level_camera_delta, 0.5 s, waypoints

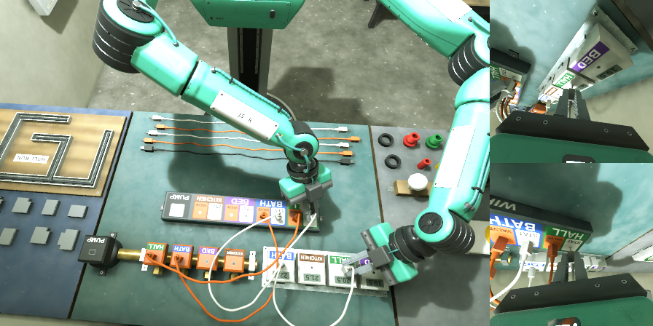R 160 679 191, 24 82 -51, 90 0 43, 12. L 235 674 68, -57 80 -21, 35 0 -94, 12. Base. Camera 747, 0 90 44, 100 0 0

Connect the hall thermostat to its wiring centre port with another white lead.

R500524501500500500488 L499524501500500500488 B500500500
